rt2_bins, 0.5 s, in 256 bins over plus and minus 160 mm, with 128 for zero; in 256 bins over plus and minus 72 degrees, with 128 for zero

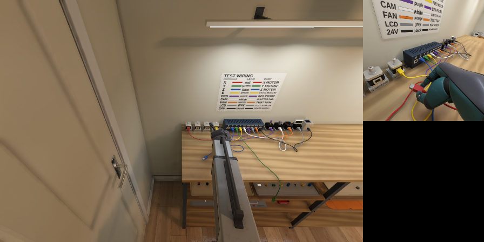R 704 -334 911, 50 7 -86, 11 -99 -1, 0, tips 16 36 122, 16 63 122, 7 32 72, -8 29 66, -17 31 58. Base. Camera 35 145 1704, 74 -23 -64, -30 -95 0

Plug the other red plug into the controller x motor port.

0 152 54 125 128 128 91 255 129 133 125 130 122 126 128 128 127 128 127 127 127 129 127 128 128 128
